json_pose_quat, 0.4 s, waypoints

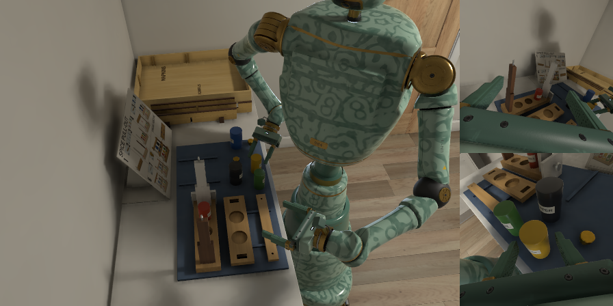R 53 -274 75, 80 3 -59, 3 -100 0, 64. L 454 20 330, 0 -99 -11, -100 0 -1, 110. Base. Camera 1071 305 1250, -58 -41 -70, -55 84 -3
{"right": {"position": [0.053, -0.274, 0.075], "rotation": [0.007, -0.893, -0.015, -0.451], "gripper": 0.064}, "left": {"position": [0.454, 0.020, 0.330], "rotation": [0.470, 0.525, -0.527, 0.474], "gripper": 0.110}, "base": [0.000, 0.000, 0.000]}

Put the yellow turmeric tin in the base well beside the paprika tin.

{"right": {"position": [0.074, -0.273, 0.055], "rotation": [0.007, -0.894, -0.015, -0.449]}, "left": {"rotation": [0.470, 0.526, -0.526, 0.476]}, "base": [0.000, 0.000, 0.001]}
